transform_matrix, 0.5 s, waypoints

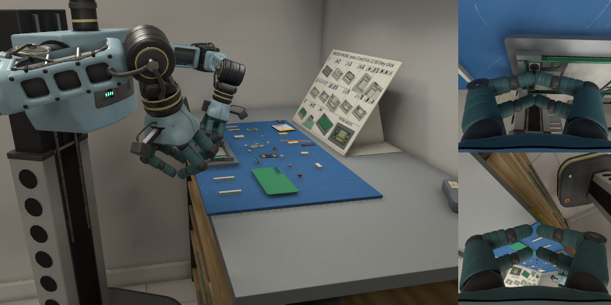R 418 -321 139, 7 33 -94, -98 19 0, 4, tips 19 -10 109, 19 10 109, -19 9 109, -19 -10 109. L 303 174 28, -31 -15 -94, 44 -90 0, 0, tips 19 6 109, 19 -7 108, -19 -6 109, -19 6 109. Base. Camera 651 -918 401, -23 91 -33, 97 24 -1
right matrix: -0.176 -0.982 0.066 0.418 -0.924 0.188 0.333 -0.321 -0.340 -0.003 -0.940 0.139; gripper: 0.004; thumb: 0.019 -0.010 0.109; index: 0.019 0.010 0.109; middle: -0.019 0.009 0.109; ring: -0.019 -0.010 0.109
left matrix: 0.846 0.436 -0.308 0.303 0.410 -0.900 -0.149 0.174 -0.342 0.000 -0.940 0.028; gripper: 0.000; thumb: 0.019 0.006 0.109; index: 0.019 -0.007 0.108; middle: -0.019 -0.006 0.109; ring: -0.019 0.006 0.109
base: 0.000 0.000 0.000

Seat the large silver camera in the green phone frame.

right matrix: -0.176 -0.982 0.066 0.418 -0.924 0.188 0.333 -0.320 -0.339 -0.002 -0.941 0.139; index: 0.019 0.011 0.109; middle: -0.019 0.010 0.109
left matrix: 0.846 0.436 -0.308 0.305 0.409 -0.900 -0.150 0.176 -0.342 0.001 -0.940 0.035; thumb: 0.019 0.004 0.107; index: 0.019 -0.003 0.106; middle: -0.019 -0.002 0.106; ring: -0.019 0.002 0.106
